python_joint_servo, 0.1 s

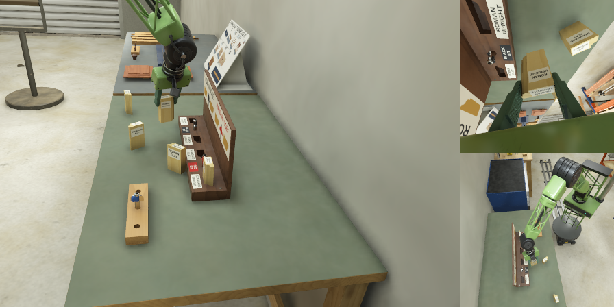R joints 2 44 94 40 39 -97, 962 66 145, 19 40 -90, -90 43 0, 51. Torso joints 688. Camera 136 -706 601, 74 45 -49, 55 -83 7
arm.servo_j([0.035, 0.770, 1.633, 0.704, 0.676, -1.701])
arm.gripper.move(0.051)
torso.move(0.688)

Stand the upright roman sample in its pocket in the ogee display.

arm.servo_j([0.037, 0.757, 1.659, 0.724, 0.591, -1.568])
arm.gripper.move(0.041)
